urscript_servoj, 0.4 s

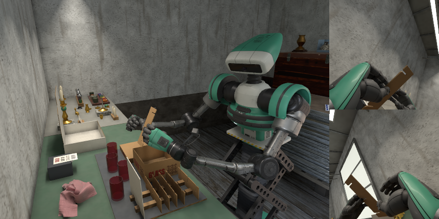R joints 31 30 -11 83 141 -41 -36, 608 -167 271, 18 98 1, 79 -15 60, 22, tips 15 28 124, 21 65 126, 4 66 125, -12 66 122, -27 68 109. L joints 40 5 -21 78 119 -36 -30, 603 -67 293, -1 -100 2, -80 -1 -60, 0, tips 15 -39 124, 21 -53 126, 3 -51 126, -13 -48 122, -28 -49 109. Torso joints 250. Base. Camera 975 748 651, -46 -84 -29, -87 49 -2
servoj([0.5372, 0.5271, -0.1912, 1.4565, 2.4657, -0.7193, -0.6261]) # right
rq_move(196) # right
set_thumb([0.015, 0.028, 0.124]) # right
set_index([0.021, 0.065, 0.126]) # right
set_middle([0.004, 0.066, 0.125]) # right
set_ring([-0.012, 0.066, 0.122]) # right
set_little([-0.027, 0.068, 0.109]) # right
servoj([0.7024, 0.0812, -0.3739, 1.3669, 2.0835, -0.6286, -0.5241]) # left
rq_move(255) # left
set_thumb([0.015, -0.039, 0.124]) # left
set_index([0.021, -0.053, 0.126]) # left
set_middle([0.003, -0.051, 0.126]) # left
set_ring([-0.013, -0.048, 0.122]) # left
set_little([-0.028, -0.049, 0.109]) # left
set_torso([0.250])
set_base([0.000, 0.000, 0.0000])

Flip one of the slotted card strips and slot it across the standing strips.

servoj([0.5371, 0.5257, -0.2175, 1.4727, 2.4572, -0.6926, -0.5867]) # right
set_thumb([0.015, 0.028, 0.125]) # right
servoj([0.7020, 0.0845, -0.3756, 1.3705, 2.0807, -0.6257, -0.5213]) # left
set_thumb([0.015, -0.049, 0.121]) # left
set_index([0.021, -0.047, 0.123]) # left
set_middle([0.004, -0.049, 0.124]) # left
set_ring([-0.012, -0.047, 0.121]) # left
set_base([0.000, 0.000, 0.0001])
